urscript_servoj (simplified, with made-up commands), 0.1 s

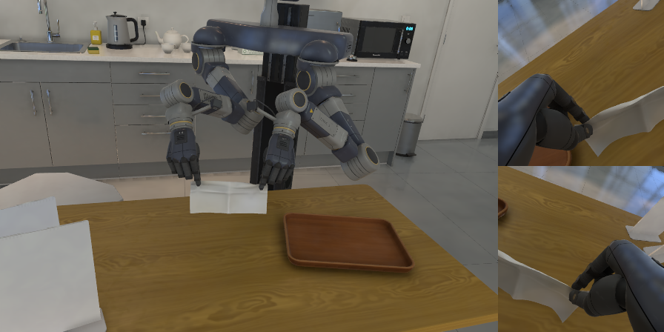R joints -59 65 63 80 -26 -87 -30, 540 85 125, -13 22 -97, 86 51 0, 0, tips 15 38 125, 17 51 126, 6 43 68, -10 41 60, -21 40 55. L joints 63 48 -72 126 27 -100 68, 451 233 124, 13 -23 -97, -85 -52 0, 0, tips 15 -39 125, 17 -53 126, 6 -44 68, -10 -41 61, -22 -40 54. Torso joints 474. Camera 1272 625 583, -80 -43 -41, -50 87 7
right: servoj([-1.0303, 1.1399, 1.0949, 1.3988, -0.4508, -1.5239, -0.5284])
right: rq_move(255)
right: set_thumb([0.015, 0.038, 0.125])
right: set_index([0.017, 0.051, 0.126])
right: set_middle([0.006, 0.043, 0.068])
right: set_ring([-0.010, 0.041, 0.060])
right: set_little([-0.021, 0.040, 0.055])
left: servoj([1.1043, 0.8332, -1.2492, 2.1936, 0.4680, -1.7425, 1.1929])
left: rq_move(255)
left: set_thumb([0.015, -0.039, 0.125])
left: set_index([0.017, -0.053, 0.126])
left: set_middle([0.006, -0.044, 0.068])
left: set_ring([-0.010, -0.041, 0.061])
left: set_little([-0.022, -0.040, 0.054])
set_torso([0.474])

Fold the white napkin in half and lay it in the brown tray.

right: servoj([-1.1694, 1.1142, 1.0883, 1.4531, -0.4978, -1.4786, -0.4057])
right: rq_move(254)
right: set_thumb([0.016, 0.045, 0.123])
right: set_index([0.018, 0.044, 0.123])
left: servoj([1.3493, 0.7981, -1.2548, 2.2478, 0.5803, -1.6776, 1.0043])
left: set_thumb([0.015, -0.045, 0.123])
left: set_index([0.018, -0.045, 0.124])
left: set_little([-0.021, -0.041, 0.054])
